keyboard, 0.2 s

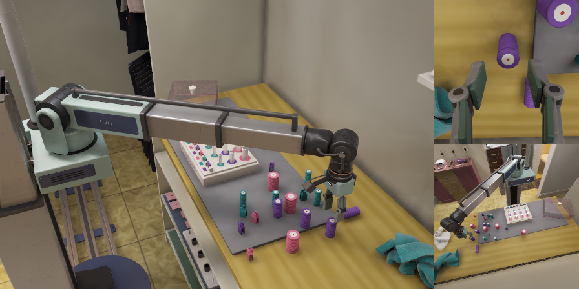R 306 895 942, -1 100 0, -37 0 93, 45. Base. Camera 1854, -2 57 82, 100 3 0

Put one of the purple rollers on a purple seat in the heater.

> f1
